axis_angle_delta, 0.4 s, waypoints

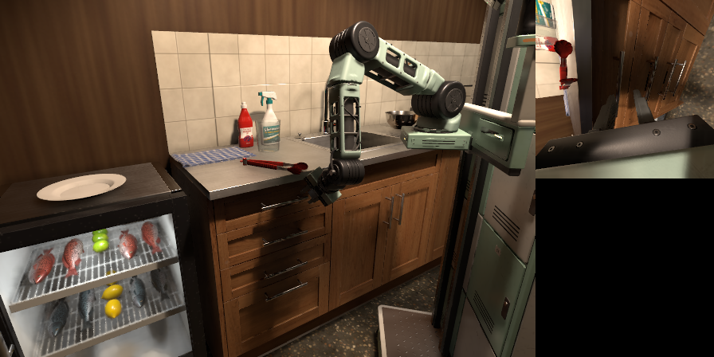R 616 81 239, 54 -60 -59, -64 15 -75, 30. Camera 478 1005 617, 27 -91 -32, -96 -28 -3

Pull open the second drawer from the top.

position: 6.3 -2.8 -15.7; rotation: 0.84 -0.09 -0.54 24.5
